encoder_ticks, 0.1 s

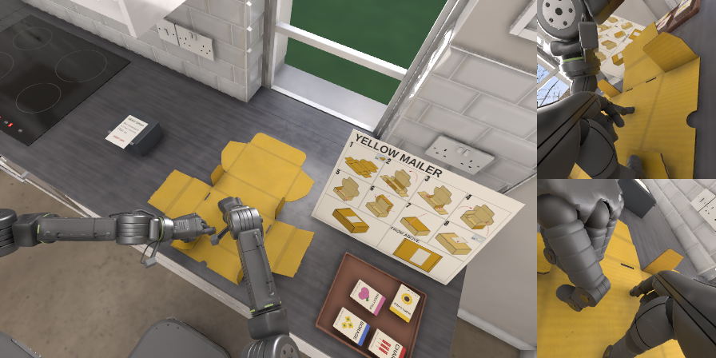R joints 41 16 -54 77 49 -56 -13, 548 11 9, 1 1 -100, 56 83 1, 64, tips 13 -13 101, 13 90 103, 5 37 63, -8 34 55, -18 33 50. L joints 29 40 -63 112 22 -38 24, 460 36 27, 24 -18 -95, -65 70 -30, 25, tips 13 -14 91, 14 -65 91, 5 -37 63, -8 -34 56, -18 -33 50. Torso joints 851. Base. Camera 290 -220 844, 46 20 -87, 48 -88 5
2518,2226,1430,2928,2602,1409,1900,64,13,-13,101,13,90,103,5,37,63,-8,34,55,-18,33,50,2379,2505,1332,3320,2296,1614,2317,25,13,-14,91,14,-65,91,5,-37,63,-8,-34,56,-18,-33,50,851,0,0,2048

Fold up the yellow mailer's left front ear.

2513,2220,1425,2908,2602,1415,1894,66,17,-14,101,16,95,101,5,37,63,-8,34,55,-18,33,50,2458,2572,1273,3362,2396,1625,2211,19,13,-16,91,14,-60,91,5,-37,63,-8,-34,56,-18,-33,51,850,0,0,2048
